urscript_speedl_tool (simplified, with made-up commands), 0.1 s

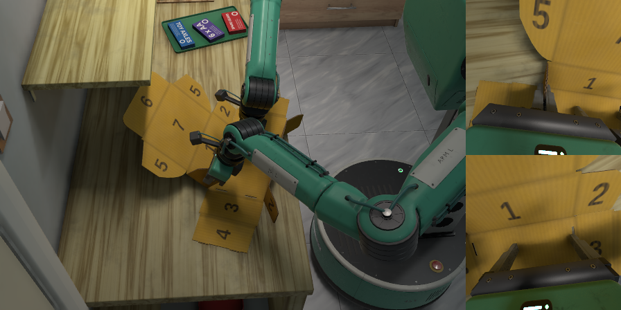R 25 1032 870, -20 98 5, 25 0 97, 109. L -57 997 729, -41 91 12, 27 0 96, 3. Base. Camera 1048, 0 78 63, 100 0 0

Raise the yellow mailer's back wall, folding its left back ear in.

right: speedl(in_tool([0.000, 0.000, 0.000, 0.00, 0.00, 0.00]), a=5)
right: rq_move(0)
left: speedl(in_tool([-0.075, 0.000, -0.017, -0.02, 0.51, 0.02]), a=5)
left: rq_move(243)
set_base([0.000, 0.000, 0.00])
